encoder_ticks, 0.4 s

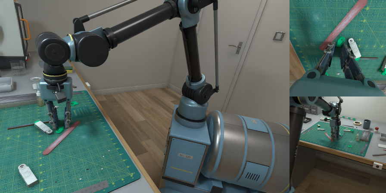R joints -50 30 115 -5 91 108, 752 558 26, 5 -7 -100, 84 54 1, 25. Camera 391 964 371, 17 -90 -41, -96 -23 12
1477,2388,3354,1986,3080,3272,25

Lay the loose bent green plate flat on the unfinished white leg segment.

1477,2389,3355,1986,3080,3272,14
